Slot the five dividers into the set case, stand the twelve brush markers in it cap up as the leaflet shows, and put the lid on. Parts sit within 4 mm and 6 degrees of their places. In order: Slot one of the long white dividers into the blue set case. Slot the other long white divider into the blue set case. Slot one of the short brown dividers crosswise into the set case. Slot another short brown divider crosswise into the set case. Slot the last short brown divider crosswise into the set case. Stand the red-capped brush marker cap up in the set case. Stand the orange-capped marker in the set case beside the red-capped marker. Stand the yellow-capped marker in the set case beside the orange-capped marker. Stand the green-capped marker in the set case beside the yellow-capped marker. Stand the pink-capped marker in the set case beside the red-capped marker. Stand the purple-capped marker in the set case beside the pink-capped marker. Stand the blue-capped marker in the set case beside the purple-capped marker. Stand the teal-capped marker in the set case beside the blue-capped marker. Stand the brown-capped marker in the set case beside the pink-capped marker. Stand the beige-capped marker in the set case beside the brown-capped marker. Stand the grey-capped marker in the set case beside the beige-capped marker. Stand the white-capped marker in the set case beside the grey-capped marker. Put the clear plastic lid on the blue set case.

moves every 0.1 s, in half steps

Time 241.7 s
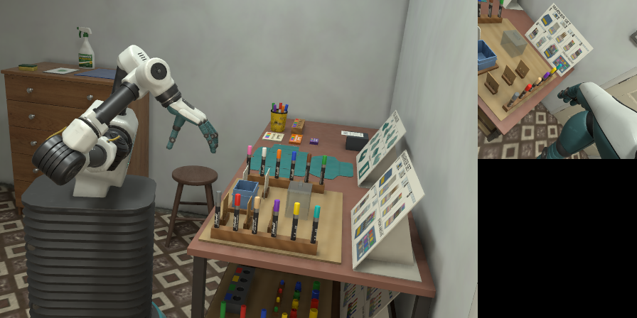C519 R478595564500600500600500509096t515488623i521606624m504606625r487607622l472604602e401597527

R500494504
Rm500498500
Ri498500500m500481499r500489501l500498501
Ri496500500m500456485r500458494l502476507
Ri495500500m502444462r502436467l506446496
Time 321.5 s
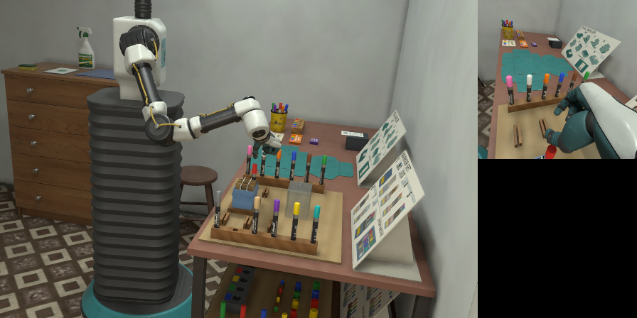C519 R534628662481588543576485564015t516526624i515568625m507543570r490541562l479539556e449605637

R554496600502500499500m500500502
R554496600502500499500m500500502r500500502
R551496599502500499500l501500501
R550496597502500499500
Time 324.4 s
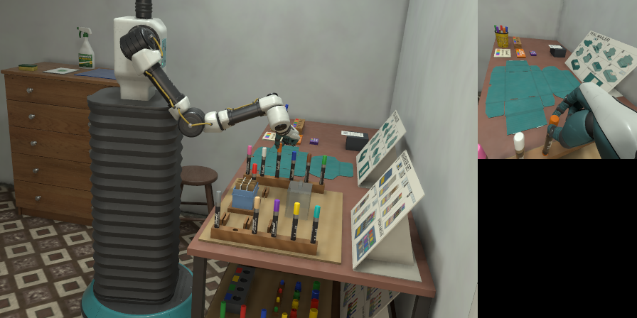C519 R554630702482587546575483563003t515534624i516561625m506543568r491540560l479540554e469607675

R475444473
R459456451m500500497r500501498l500501498
R444464434500500503500
R438466426
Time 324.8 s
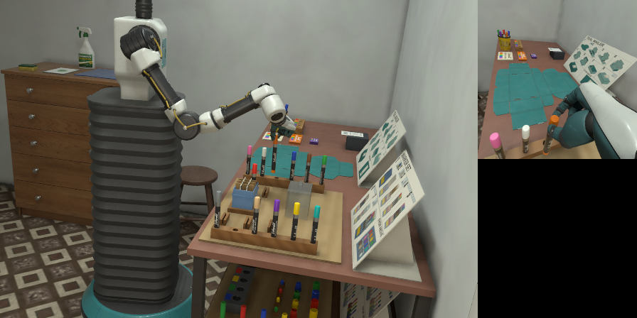C519 R547620693481587545576483563003t515534624i516561625m507544565r490541558l479540552e464609665

R437466425498500501500m500501498r500501499l500501499
R437466425
R437468425497498502500
R438470424m500501499r500501499
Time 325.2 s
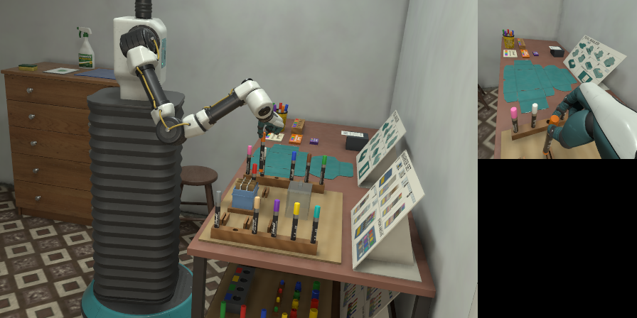C519 R534614676481588544576485564003t515534624i516561625m507544563r490542557l478541551e453608644

R443472420
R451478414
R463486410
R484494418
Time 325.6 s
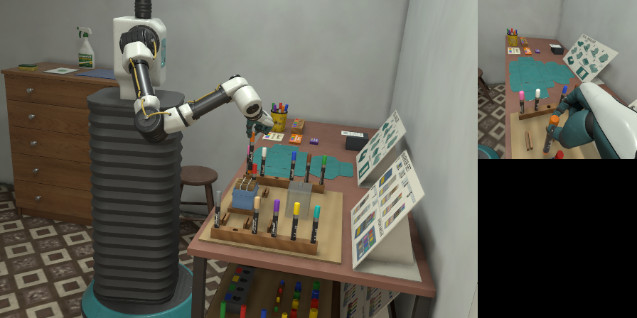C519 R523610658480588543575485564004t515534624i516561625m507545562r490542556l478541551e440595620

R506500434
R523504458
R533506478498500501500
R530504493
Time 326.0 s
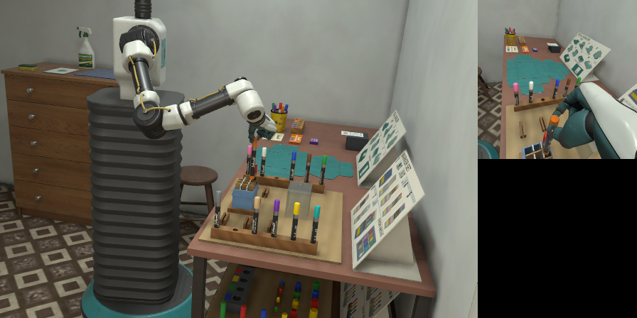C519 R527611647480588543576485564004t515534624i516561625m507545562r490542556l478541551e443592619

R514500499
hold
Rt503516494
hold
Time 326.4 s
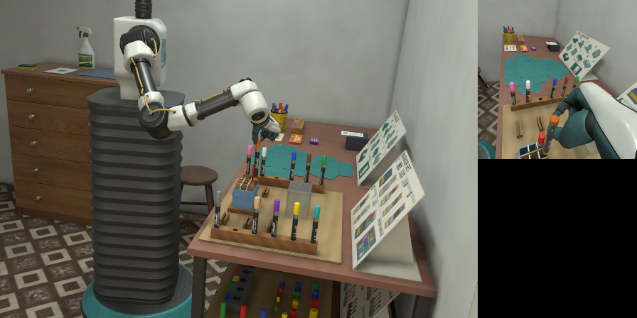C519 R529612647480588543576486564003t515534624i516561625m507545562r490542556l478541551e445593620

hold
R497500502
R496504501503500500500
R494506499
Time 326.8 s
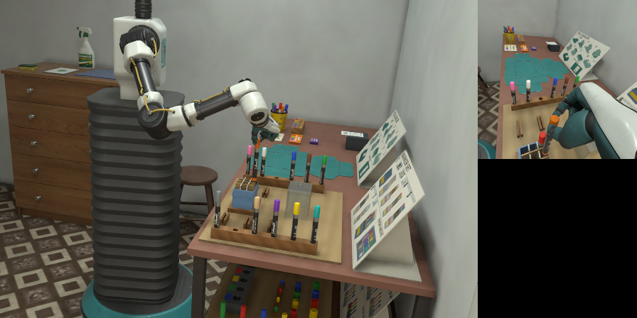C519 R529612647480588544576486564004t515534624i516560625m507545562r490542556l478541551e445593620

R494508502
R494508502
R494508505
R494506505
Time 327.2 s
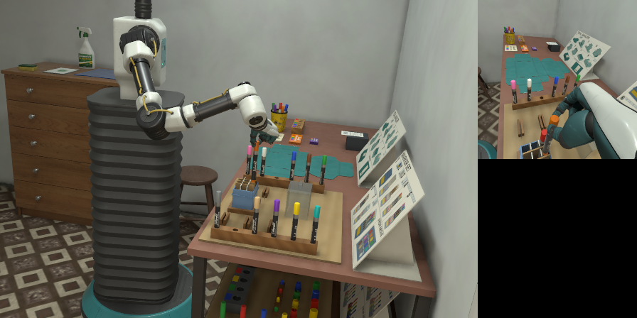C519 R528614647480587544576485564004t515534624i516560625m507545562r490542556l478541551e444593620

R500496503
hold
hold
hold
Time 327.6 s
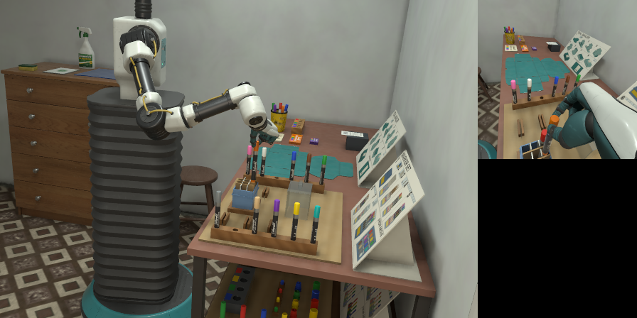C519 R528614647480587544576485564004t515534624i516560625m507545562r490542556l478541551e444593620

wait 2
R497494502
R497486502
R497476502
R500480503
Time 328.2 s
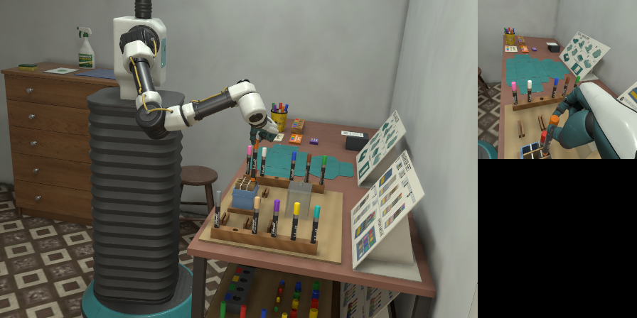C519 R528612647480587544576485564004t515534624i516560625m507545562r490542556l478541551e444592619

R500490503
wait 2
R501498502
R504498499t504516494i502484494
R506500501500500497500
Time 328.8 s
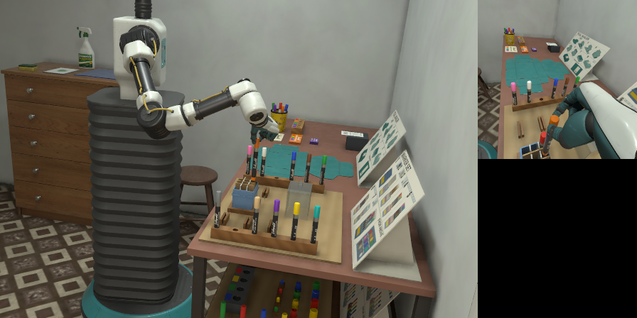C519 R528612646480587544576485564004t516534624i516560625m507545562r490542556l478541551e445592620

R502502503
R498504504
R495506504
R495508504t501516495
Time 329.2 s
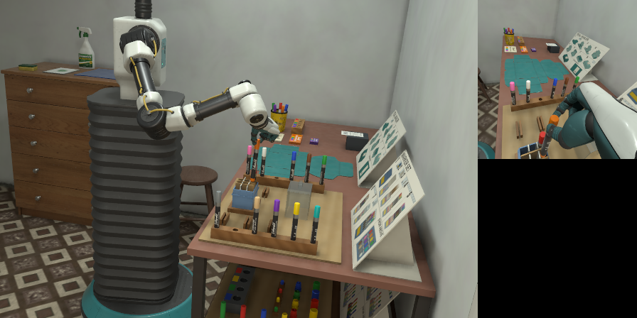C519 R529613647481588544575484564004t517534624i516560625m507545562r490542556l478541551e444593620

R495508504
R500496503
R500496500
hold
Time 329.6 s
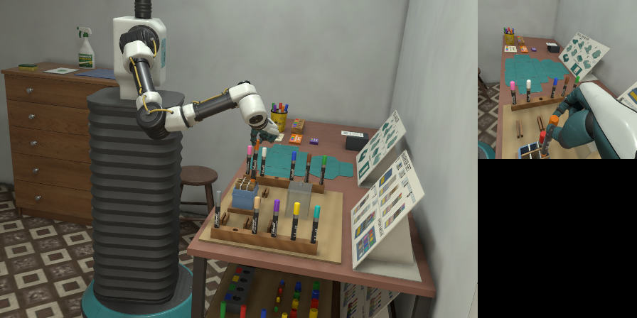C519 R528613647481588544575484564004t517534624i516560625m507545562r490542556l478541551e444593620

R500498503
hold
hold
R498488501
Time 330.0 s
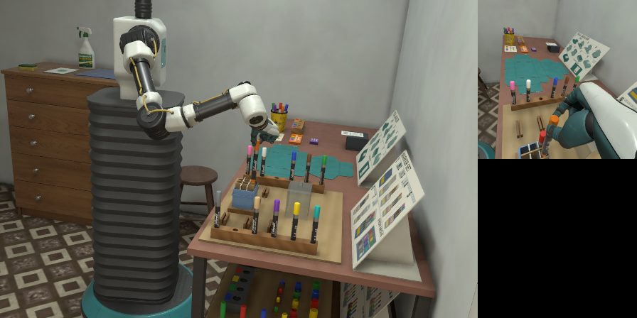C519 R528614647481587544575484564004t517534624i516560625m507545562r490542556l478541551e444593620

R498480501
R500482503
Rt500517494
hold
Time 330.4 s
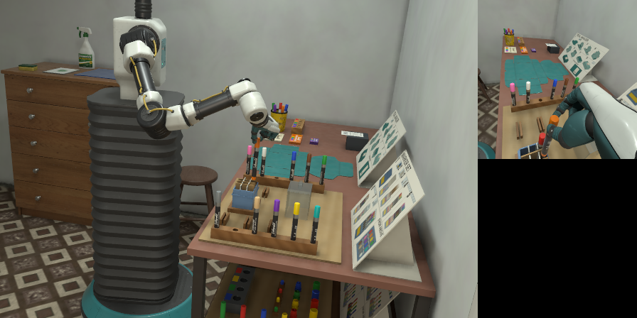C519 R529611647481588544576484564004t516534624i516560625m507545562r490542556l478541551e444592619

hold
R498498501
R498500501499500496500
R498500501501500494500
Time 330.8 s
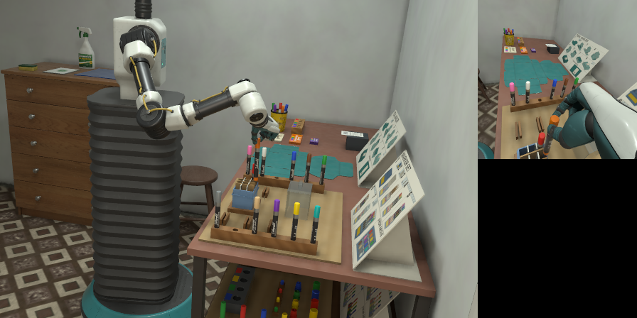C519 R529612646482588544575483564004t515534624i516560625m507545562r490542556l478541551e444592619

R498502501
R498504501
R497508502
R495508504
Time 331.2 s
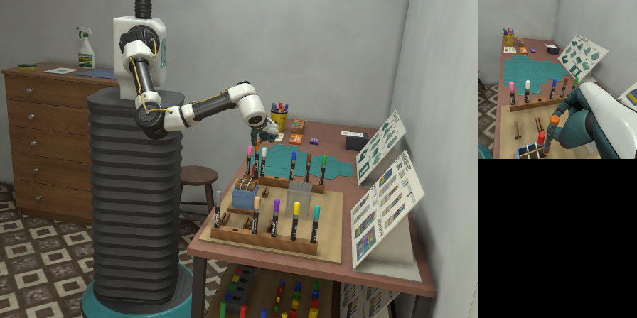C519 R528613646483588545575482564004t515534624i516560625m507545562r490542556l478541551e443593619

R494508505
R494506505
R492506503
R492506503
